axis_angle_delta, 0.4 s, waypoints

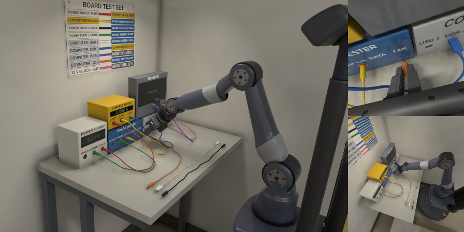R 680 -24 50, 68 0 -73, 0 -100 0, 9. Base. Camera -85 1008 569, 49 -81 -32, -85 -53 6

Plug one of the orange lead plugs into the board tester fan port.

position: 0.6 0.0 0.2; rotation: 0.01 0.95 0.31 1.7; gripper: 0.0
base: 0.0 0.0 0.0
